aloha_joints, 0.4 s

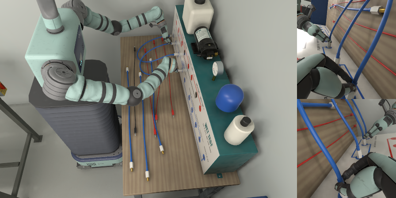R joints 64 9 -56 56 69 -45 -40, 587 104 80, 54 1 -84, -2 100 0, 0, tips 16 32 104, 16 50 106, 5 38 53. L joints 34 30 14 65 95 -100 -82, 577 358 85, 54 0 -84, 0 100 0, 0, tips 12 -36 104, 14 -49 105, 6 -37 61. Torso joints 293. Base. Camera 341 -739 1011, 5 57 -82, 100 -8 0
[0.602, 0.520, 0.249, 1.142, 1.652, -1.746, -1.437, 0.00, 0.012, -0.036, 0.104, 0.014, -0.049, 0.105, 0.006, -0.037, 0.061, 1.114, 0.158, -0.977, 0.985, 1.206, -0.783, -0.693, 0.00, 0.016, 0.032, 0.104, 0.016, 0.050, 0.106, 0.005, 0.038, 0.053, 0.293, 0.000, 0.000, 0.000]

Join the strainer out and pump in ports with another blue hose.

[0.596, 0.519, 0.249, 1.149, 1.653, -1.747, -1.436, 0.00, 0.013, -0.038, 0.103, 0.014, -0.046, 0.104, 0.006, -0.037, 0.058, 1.106, 0.162, -0.981, 0.998, 1.187, -0.781, -0.679, 0.01, 0.015, 0.037, 0.102, 0.015, 0.041, 0.104, 0.005, 0.037, 0.053, 0.293, 0.000, 0.000, 0.000]
